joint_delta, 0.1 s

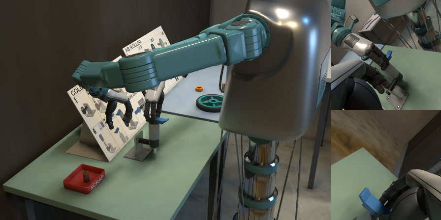R joints 60 4 -82 83 68 -56 -17, 364 136 171, 0 0 -100, -1 100 0, 18, tips 15 29 124, 21 62 125, 4 62 126. L joints 81 55 -99 82 125 -69 -92, 424 278 207, 0 0 -100, 30 96 0, 51, tips 15 -14 124, 21 -80 125, 4 -80 125. Torso joints 480. Base. Camera -300 1354 886, 41 -80 -44, -89 -45 -1

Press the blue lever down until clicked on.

R501500501502500499502499t500499500i500501500m500501500 L500500500500500500500501t500500500i500500501m500501500 B500500500
